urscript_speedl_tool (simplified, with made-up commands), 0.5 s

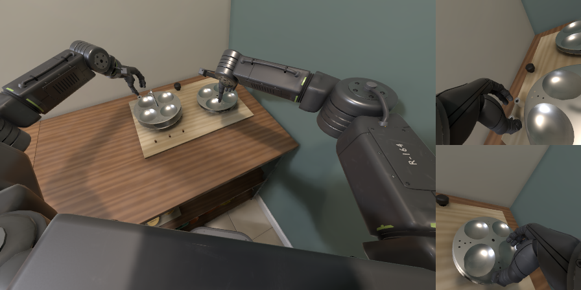R 18 410 515, -17 98 6, 28 -1 96, 60, tips 13 3 104, 18 75 105, 3 76 105, -10 76 102, -23 76 91. L -319 406 542, 6 100 -1, -16 0 -99, 37, tips 13 -14 105, 20 -63 105, 6 -64 105, -8 -34 55, -17 -33 50. Base. Camera 502, 0 83 55, 100 0 0

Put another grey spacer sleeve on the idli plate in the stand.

right: speedl(in_tool([-0.102, 0.051, 0.028, -0.05, -0.02, 0.28]), a=5)
right: rq_move(66)
right: set_thumb([0.000, 0.000, 0.000])
right: set_index([0.000, 0.000, 0.000])
right: set_middle([0.000, 0.000, 0.000])
right: set_ring([0.000, 0.000, 0.000])
right: set_little([0.000, 0.000, 0.000])
left: speedl(in_tool([0.002, -0.068, 0.067, -0.03, -0.07, 0.31]), a=5)
left: rq_move(139)
left: set_thumb([0.000, 0.000, 0.000])
left: set_index([0.000, 0.000, 0.000])
left: set_middle([0.000, 0.000, 0.000])
left: set_ring([0.000, 0.000, 0.002])
left: set_little([0.000, 0.000, 0.000])
set_base([0.000, 0.000, 0.000])
